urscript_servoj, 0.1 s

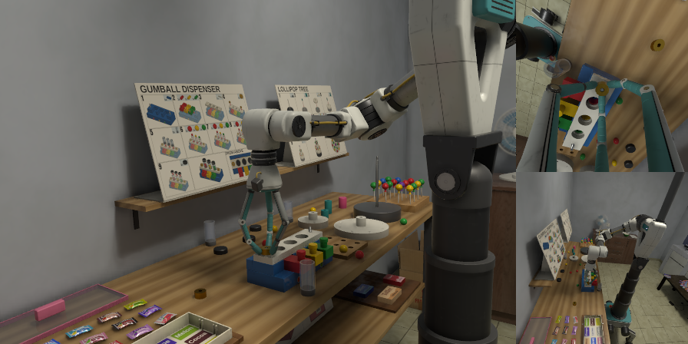R joints 58 10 -91 108 57 -93 93, 396 128 892, 0 1 -100, 100 7 0, 22, tips 0 -17 199, 15 9 200, -15 9 199. Torso joints 497. Base. Camera -308 808 1235, 72 -68 -16, -69 -72 -4
servoj([1.0073, 0.1739, -1.5916, 1.8830, 0.9990, -1.6255, 1.6277])
rq_move(223)
set_thumb([0.000, -0.017, 0.199])
set_index([0.015, 0.009, 0.200])
set_middle([-0.015, 0.009, 0.199])
set_torso([0.497])
set_base([0.000, 0.000, 0.0000])

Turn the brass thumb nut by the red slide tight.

servoj([0.9123, 0.1568, -1.5008, 1.8741, 0.9221, -1.7202, 2.1938])
rq_move(245)
set_thumb([0.000, -0.007, 0.196])
set_index([0.002, 0.001, 0.196])
set_middle([-0.003, 0.001, 0.195])
